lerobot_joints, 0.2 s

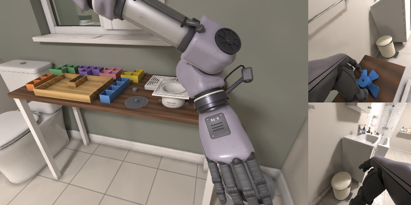R joints 38 -17 22 113 48 -52, 606 -69 133, 41 15 -90, 35 -94 0, 96, tips 15 -12 123, 26 105 124, 5 106 125, -16 106 122, -40 102 103. L joints 12 11 48 42 -31 -47, 468 343 36, 0 0 -100, -96 28 0, 28, tips 15 -16 124, 23 -75 126, 5 -44 74, -11 -40 66, -27 -38 59. Torso joints 774. Base. Camera 553 -344 427, -40 76 -51, 90 44 -3
{"right_j1.pos": 38.3, "right_j2.pos": -17.1, "right_j3.pos": 21.5, "right_j4.pos": 112.9, "right_j5.pos": 48.4, "right_j6.pos": -52.1, "right_grip.pos": 100, "right_thumb_x.pos": 15.0, "right_thumb_y.pos": -12.1, "right_thumb_z.pos": 123.1, "right_index_x.pos": 25.9, "right_index_y.pos": 105.4, "right_index_z.pos": 124.4, "right_middle_x.pos": 5.0, "right_middle_y.pos": 106.3, "right_middle_z.pos": 125.3, "right_ring_x.pos": -16.1, "right_ring_y.pos": 106.2, "right_ring_z.pos": 121.7, "right_little_x.pos": -39.7, "right_little_y.pos": 102.0, "right_little_z.pos": 103.2, "left_j1.pos": 12.3, "left_j2.pos": 11.3, "left_j3.pos": 48.2, "left_j4.pos": 42.3, "left_j5.pos": -30.5, "left_j6.pos": -46.6, "left_grip.pos": 29, "left_thumb_x.pos": 15.1, "left_thumb_y.pos": -16.5, "left_thumb_z.pos": 124.1, "left_index_x.pos": 23.1, "left_index_y.pos": -75.5, "left_index_z.pos": 125.5, "left_middle_x.pos": 5.0, "left_middle_y.pos": -43.6, "left_middle_z.pos": 74.1, "left_ring_x.pos": -11.3, "left_ring_y.pos": -39.9, "left_ring_z.pos": 65.8, "left_little_x.pos": -27.0, "left_little_y.pos": -37.6, "left_little_z.pos": 59.4, "t1.pos": 773.9, "forward.pos": 0.0, "left.pos": 0.0, "turn_left.pos": 0.0}

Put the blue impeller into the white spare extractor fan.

{"right_j1.pos": 38.0, "right_j2.pos": -17.1, "right_j3.pos": 22.1, "right_j4.pos": 113.1, "right_j5.pos": 48.4, "right_j6.pos": -52.5, "right_grip.pos": 100, "right_thumb_x.pos": 15.0, "right_thumb_y.pos": -12.0, "right_thumb_z.pos": 123.1, "right_index_x.pos": 25.9, "right_index_y.pos": 105.4, "right_index_z.pos": 124.4, "right_middle_x.pos": 5.0, "right_middle_y.pos": 106.3, "right_middle_z.pos": 125.3, "right_ring_x.pos": -16.1, "right_ring_y.pos": 106.2, "right_ring_z.pos": 121.8, "right_little_x.pos": -39.7, "right_little_y.pos": 102.0, "right_little_z.pos": 103.2, "left_j1.pos": 14.6, "left_j2.pos": 11.1, "left_j3.pos": 43.3, "left_j4.pos": 45.4, "left_j5.pos": -28.7, "left_j6.pos": -50.7, "left_grip.pos": 23, "left_thumb_x.pos": 15.1, "left_thumb_y.pos": -20.5, "left_thumb_z.pos": 124.1, "left_index_x.pos": 23.1, "left_index_y.pos": -70.5, "left_index_z.pos": 125.5, "left_middle_x.pos": 5.0, "left_middle_y.pos": -43.6, "left_middle_z.pos": 74.2, "left_ring_x.pos": -11.4, "left_ring_y.pos": -39.9, "left_ring_z.pos": 65.9, "left_little_x.pos": -27.5, "left_little_y.pos": -38.3, "left_little_z.pos": 58.6, "t1.pos": 773.9, "forward.pos": -0.1, "left.pos": 0.1, "turn_left.pos": 0.0}
